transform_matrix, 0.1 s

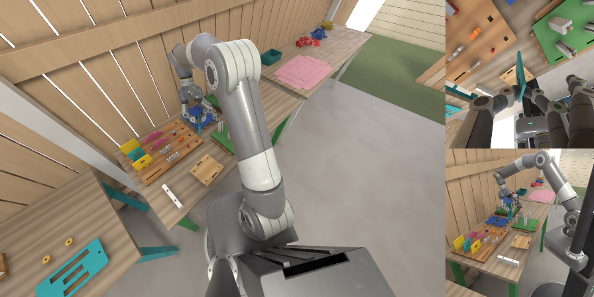R 556 162 246, -40 -7 -91, -5 -99 10, 0, tips 0 -10 174, 30 99 175, 0 12 177, -30 95 176. Base. Camera 8 143 813, 53 -11 -84, -20 -98 0
matrix: 0.916 -0.052 -0.397 0.556 -0.088 -0.993 -0.073 0.162 -0.391 0.102 -0.915 0.246; gripper: 0.000; thumb: 0.000 -0.010 0.174; index: 0.030 0.099 0.175; middle: 0.000 0.012 0.177; ring: -0.030 0.095 0.176
base: 0.000 0.000 0.000

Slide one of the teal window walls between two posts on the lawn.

matrix: 0.909 0.116 -0.401 0.582 0.055 -0.986 -0.159 0.107 -0.414 0.122 -0.902 0.252; thumb: 0.000 0.014 0.160; middle: 0.000 -0.029 0.151
